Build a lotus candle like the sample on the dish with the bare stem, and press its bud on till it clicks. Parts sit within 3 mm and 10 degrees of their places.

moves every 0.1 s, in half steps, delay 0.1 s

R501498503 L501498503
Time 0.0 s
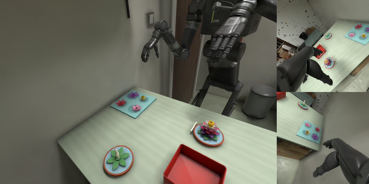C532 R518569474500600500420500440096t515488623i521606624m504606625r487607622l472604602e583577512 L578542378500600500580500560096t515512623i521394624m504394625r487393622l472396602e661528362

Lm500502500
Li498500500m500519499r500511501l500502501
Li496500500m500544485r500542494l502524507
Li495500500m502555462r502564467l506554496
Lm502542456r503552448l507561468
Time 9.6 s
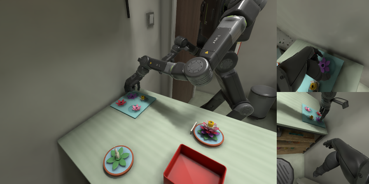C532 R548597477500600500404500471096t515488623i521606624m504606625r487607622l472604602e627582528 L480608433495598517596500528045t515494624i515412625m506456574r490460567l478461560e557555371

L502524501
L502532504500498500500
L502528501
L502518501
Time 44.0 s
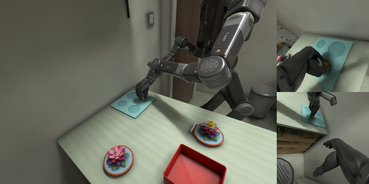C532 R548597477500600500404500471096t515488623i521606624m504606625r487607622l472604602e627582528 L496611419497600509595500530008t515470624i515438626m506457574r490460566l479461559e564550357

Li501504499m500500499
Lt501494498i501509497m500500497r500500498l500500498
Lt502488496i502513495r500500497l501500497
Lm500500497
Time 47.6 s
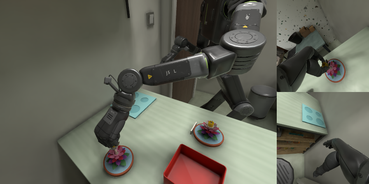C532 R548597477500600500404500471096t515488623i521606624m504606625r487607622l472604602e627582528 L469588319496600506568499573007t515469624i516440626m507455563r490457555l478458550e566527339

hold
L502506504498498503500
L504512508494496505500
L504518508
L502520504
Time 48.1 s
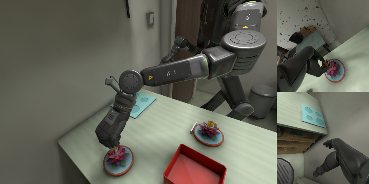C532 R548597477500600500404500471096t515488623i521606624m504606625r487607622l472604602e627582528 L469589319494600504567501574007t515469624i516440626m507455563r490457555l478458550e567527339

L502522501
L500524503
L499526504
L500526503
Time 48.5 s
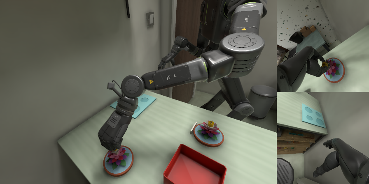C532 R548597477500600500404500471096t515488623i521606624m504606625r487607622l472604602e627582528 L470594320493600503567502574007t515469624i516440626m507455563r490457555l478458550e567529340

L502516501
Lt503486496i502513496
hold
hold
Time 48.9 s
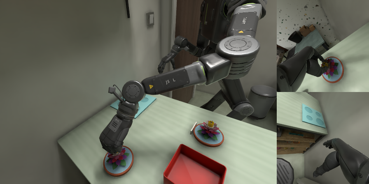C532 R548597477500600500404500471096t515488623i521606624m504606625r487607622l472604602e627582528 L470598320493600503567503574007t515469624i516440626m507455563r490457555l478458550e567531341

L500506503
L500514503
L500518503
L500524503
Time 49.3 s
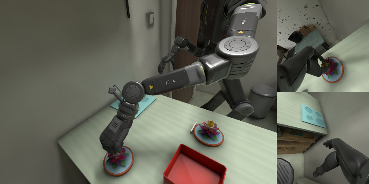C532 R548597477499600500404500471096t515488623i521606624m504606625r487607622l472604602e627582528 L469598320493600503567503574007t516469624i516440626m507455563r490457555l478458550e566531341

L500532503
L499532502
L502532501t500488497i502514495
hold
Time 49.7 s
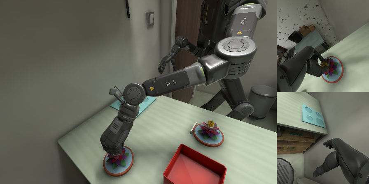C532 R548597477499600500404499471096t515488623i521606624m504606625r487607622l472604602e627582528 L469599320492600503567503574006t516468624i515440626m507455563r490457555l478458550e566532342

hold
hold
hold
L502518501
L500506503
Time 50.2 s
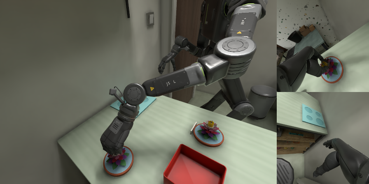C532 R548597478499600500404499471096t515488623i521606624m504606625r487607622l472604602e627582528 L469600320492600503567503574006t516468624i515440626m507455563r490457555l478458550e566533342

L500496503
L500488503
L500488503
L500488503
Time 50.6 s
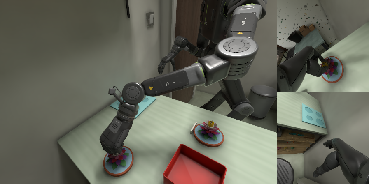C532 R548597477500600500404500471096t515488623i521606624m504606625r487607622l472604602e627582528 L469599320493600503567502574007t516469624i515440626m507455563r490457555l478458550e566532342

hold
hold
hold
hold
